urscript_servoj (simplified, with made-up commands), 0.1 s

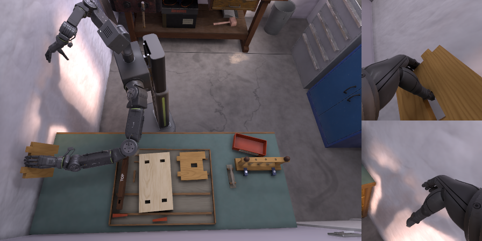R joints 138 63 -105 129 -97 70 -109, 457 -175 348, 20 17 -97, 98 3 20, 81, tips 13 -10 103, 18 89 104, 3 90 105, -11 90 102, -24 88 86. L joints 55 67 -55 81 49 20 40, 670 381 274, 85 -42 -33, -38 -3 -93, 67, tips 12 1 106, 17 -78 106, 3 -79 106, -11 -78 102, -23 -79 90. Torso joints 641. Base. Camera 97 869 1306, -19 -38 -90, -93 35 5
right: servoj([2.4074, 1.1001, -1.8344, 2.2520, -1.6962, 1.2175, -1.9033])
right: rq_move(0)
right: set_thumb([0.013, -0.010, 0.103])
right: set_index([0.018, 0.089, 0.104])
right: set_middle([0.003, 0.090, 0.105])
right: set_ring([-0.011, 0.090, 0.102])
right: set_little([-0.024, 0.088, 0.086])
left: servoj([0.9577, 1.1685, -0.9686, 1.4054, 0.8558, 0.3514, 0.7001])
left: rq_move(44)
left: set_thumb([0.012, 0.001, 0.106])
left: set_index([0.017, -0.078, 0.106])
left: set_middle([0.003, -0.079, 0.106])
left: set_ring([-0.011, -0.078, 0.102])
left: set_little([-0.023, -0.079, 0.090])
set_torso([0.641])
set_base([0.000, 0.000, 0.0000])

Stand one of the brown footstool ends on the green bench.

left: servoj([0.9555, 1.1086, -1.0559, 1.3205, 0.7493, 0.5762, 0.7699])
left: rq_move(93)
left: set_thumb([0.012, -0.029, 0.106])
left: set_index([0.017, -0.064, 0.107])
left: set_middle([0.003, -0.070, 0.106])
left: set_ring([-0.011, -0.071, 0.102])
left: set_little([-0.023, -0.079, 0.091])
set_base([0.000, 0.000, -0.0001])
